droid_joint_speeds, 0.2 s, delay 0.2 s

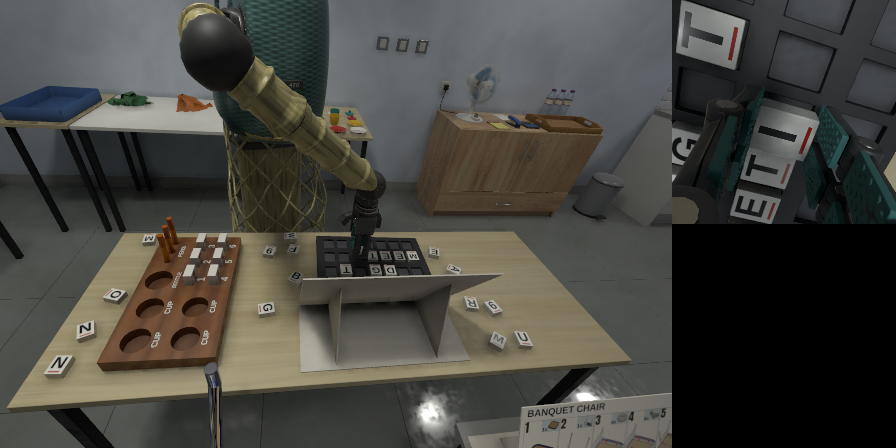R joints 96 7 48 106 -96 -49 28, 570 100 58, -1 0 -100, -94 34 0, 41. Torso joints 830. Base. Camera 1206 -333 705, -71 38 -59, 41 91 9

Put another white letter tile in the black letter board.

[-0.04, 0.02, 0.03, -0.01, -0.03, -0.04, -0.01, 0.72, 0.006, 0.000, 0.000, 0.00]
